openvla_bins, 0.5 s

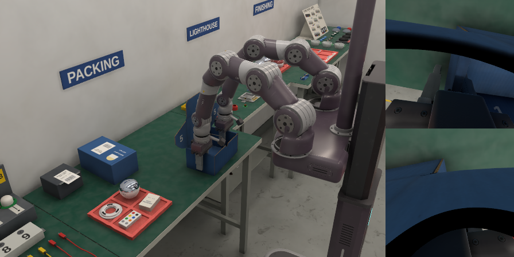R 152 61 1730, 4 88 47, 52 -42 74, 32. L 41 156 1560, 2 88 47, 53 -41 74, 32. Base. Camera 911, -3 -88 -47

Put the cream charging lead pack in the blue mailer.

147 52 103 129 128 127 195 117 69 74 128 142 136 184 128 128 128
